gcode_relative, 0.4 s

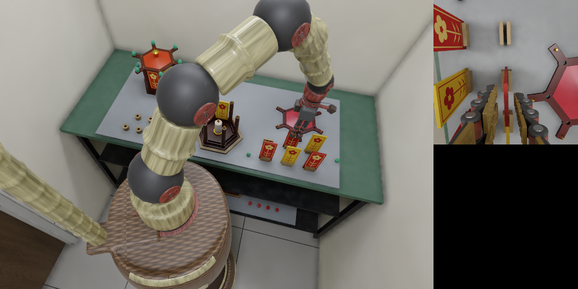R 303 -536 145, -1 1 -100, 91 -41 -1, 22. Base. Camera -259 -82 1039, 52 -11 -84, -19 -98 2

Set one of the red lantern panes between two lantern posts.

G91 G1 X-0.6 Y1.2 Z-3.8 A0.0 B0.0 C0.0 S13.0
